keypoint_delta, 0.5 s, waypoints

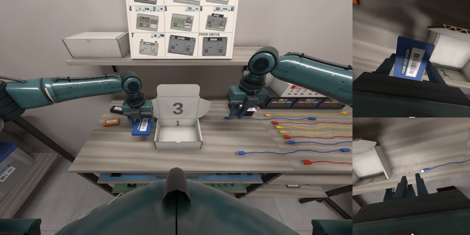R 238 326 338, 0 100 1, 100 0 0, 23. L -154 404 361, 0 100 -1, 100 0 1, 77. Base. Head 0 45. Camera 1318, 0 71 71, 100 0 0

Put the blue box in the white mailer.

R500500500500500500500500500 L626512512497499502506499502 E500500
